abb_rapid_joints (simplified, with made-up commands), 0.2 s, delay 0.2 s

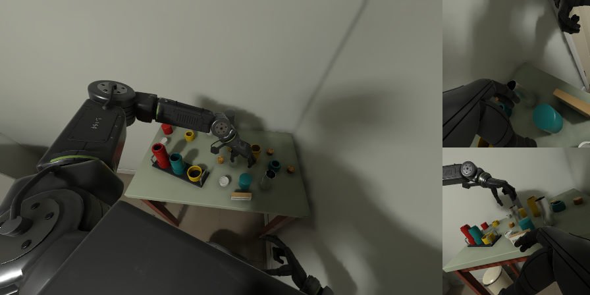R joints -50 13 5 124 94 -56 -21, 198 -87 102, -17 92 -35, 98 18 0, 76, tips 13 -5 104, 20 84 105, 5 84 105, -8 34 56, -18 33 50. L joints 87 44 -111 105 103 -35 -35, 457 83 163, 1 1 -100, -11 99 0, 57, tips 13 -4 105, 20 -74 105, 6 -74 105, -8 -34 55, -18 -33 50. Torso joints 875. Base. Head 23 52. Camera 121 30 679, 57 24 -78, 39 -92 0
T_ROB_R: MoveAbsJ [-49.9,12.9,4.6,123.6,93.6,-55.5,-21.2], v10, fine, tool0;
T_ROB_R: g_MoveTo 76.4;
T_ROB_R: Set_thumb [12.7,-5.3,104.5];
T_ROB_R: Set_index [19.7,83.7,105.1];
T_ROB_R: Set_middle [5.3,83.7,105.1];
T_ROB_R: Set_ring [-8.5,33.6,55.6];
T_ROB_R: Set_little [-17.6,33.0,49.6];
T_ROB_L: MoveAbsJ [87.2,44.2,-111.3,105.0,102.8,-35.1,-35.0], v10, fine, tool0;
T_ROB_L: g_MoveTo 57.3;
T_ROB_L: Set_thumb [12.7,-4.4,104.6];
T_ROB_L: Set_index [19.9,-74.2,105.3];
T_ROB_L: Set_middle [5.7,-74.3,105.1];
T_ROB_L: Set_ring [-8.4,-33.9,55.4];
T_ROB_L: Set_little [-17.7,-32.9,50.2];
Set_torso [875.5];
Set_base [0.0,0.0,0.0];
Set_head [22.9,51.6];

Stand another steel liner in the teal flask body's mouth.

T_ROB_R: MoveAbsJ [-50.1,13.0,4.7,123.9,93.6,-55.5,-21.1], v10, fine, tool0;
T_ROB_R: Set_thumb [13.1,-5.6,104.4];
T_ROB_R: Set_index [19.6,84.0,105.5];
T_ROB_R: Set_middle [5.3,83.6,105.1];
T_ROB_R: Set_little [-18.0,32.9,49.2];
T_ROB_L: MoveAbsJ [82.9,22.9,-105.3,86.8,111.3,-41.9,-46.4], v500, fine, tool0;
T_ROB_L: g_MoveTo 57.6;
T_ROB_L: Set_thumb [12.8,-4.3,104.6];
T_ROB_L: Set_middle [5.6,-74.5,105.1];
T_ROB_L: Set_ring [-8.2,-33.9,55.6];
T_ROB_L: Set_little [-17.1,-32.9,50.3];
Set_torso [874.1];
Set_base [-0.1,0.0,0.0];
